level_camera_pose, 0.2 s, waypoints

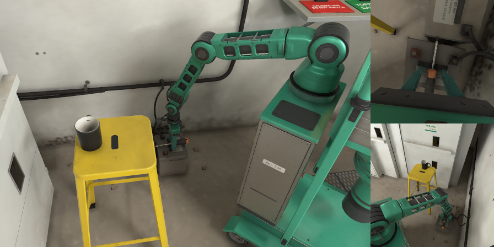R 2 1275 1210, 0 100 0, -23 -1 97, 62. Camera 1452, 4 68 73, 100 -6 0
R500819553500600500477499597062

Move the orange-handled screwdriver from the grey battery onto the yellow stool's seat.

R501819553500600500477499597022
